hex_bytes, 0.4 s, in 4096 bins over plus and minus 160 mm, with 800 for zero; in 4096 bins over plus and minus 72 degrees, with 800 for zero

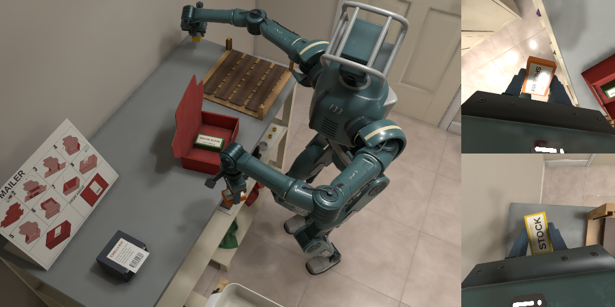R -160 1265 1705, 10 85 52, 98 0 -19, 39. L 5 1211 770, 1 100 -1, -38 2 93, 49. Base. Camera 1365, 0 79 61, 100 0 0

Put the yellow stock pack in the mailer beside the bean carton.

800800800800800800B7F8008008008008008009FC80B8187E0
